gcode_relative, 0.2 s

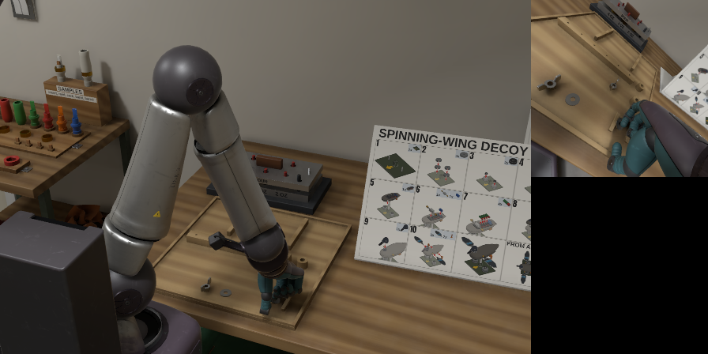R 341 -154 16, -14 1 -99, 99 -1 -14, 17, tips 17 25 107, 17 69 107, 6 43 74, -10 40 66, -22 39 60. Base. Camera -688 -551 943, 81 32 -49, 36 -93 -1

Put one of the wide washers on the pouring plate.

G91 G1 X0.4 Y-2.9 Z-3.0 A0.0 B0.0 C0.0 S16.4
